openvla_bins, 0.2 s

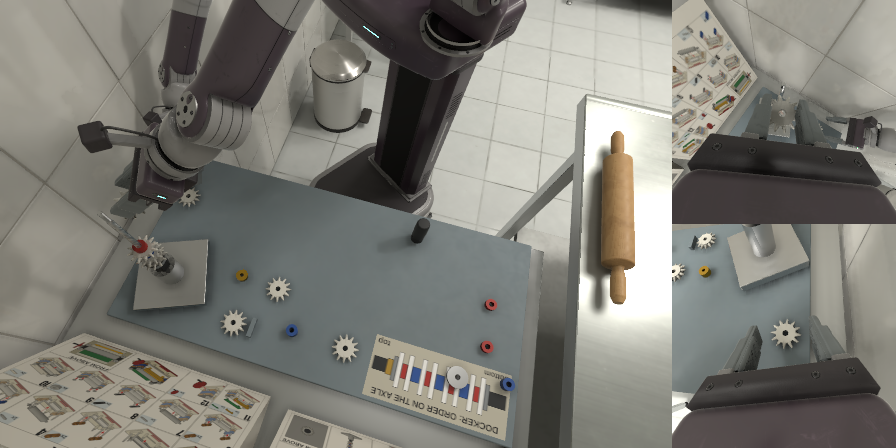R -359 -108 901, -9 95 30, -99 -10 4, 67. L -300 -40 556, -74 35 57, -10 -90 42, 35. Base. Camera 849, 1 -42 -91

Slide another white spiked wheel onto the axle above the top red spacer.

128 128 128 128 128 128 181 123 128 127 128 128 128 84 128 128 128
